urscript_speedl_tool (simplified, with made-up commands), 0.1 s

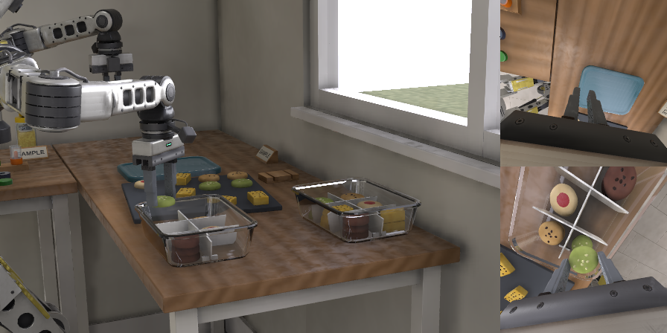R -186 399 1486, 0 100 0, -48 0 -88, 52. L -380 285 2106, 0 100 0, 93 0 36, 15. Base. Camera 1268, -1 22 97, 100 3 0

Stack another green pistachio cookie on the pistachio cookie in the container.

right: speedl(in_tool([0.007, -0.008, 0.116, 0.00, 0.00, 0.00]), a=5)
right: rq_move(137)
left: speedl(in_tool([0.000, 0.000, 0.000, 0.00, 0.00, 0.00]), a=5)
left: rq_move(220)
set_base([0.000, 0.000, 0.00])
